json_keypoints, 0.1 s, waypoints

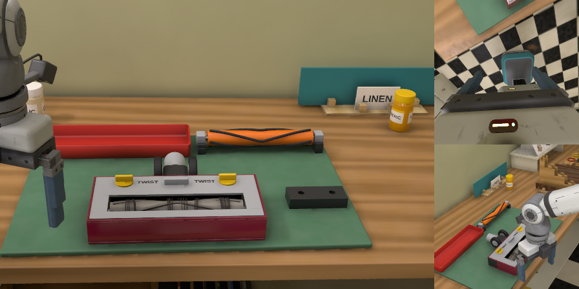R 409 127 167, 0 0 -100, 0 -100 0, 110. Base. Camera -114 -279 587, 85 24 -47, 29 -96 3
{"arm": {"points": [409.1, 127.2, 286.6, 409.3, 192.2, 166.6, 409.3, 62.2, 166.6]}, "base": [0.0, 0.0, 0.000]}

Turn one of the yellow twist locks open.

{"arm": {"points": [410.2, 127.2, 286.3, 410.2, 192.2, 166.2, 410.2, 62.2, 166.3]}, "base": [107.4, 0.0, 0.000]}
